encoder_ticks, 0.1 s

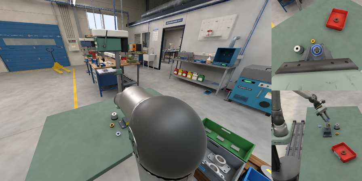R joints 77 -4 67 121 -36 25 -124, 520 -136 147, 56 -40 -73, -59 -81 0, 40. Torso joints 406. Camera 11 102 568, 76 -46 -45, -52 -85 0
2921,2002,2809,3430,1635,2333,636,40,406

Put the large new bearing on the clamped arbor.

2933,2013,2825,3437,1598,2329,670,0,406
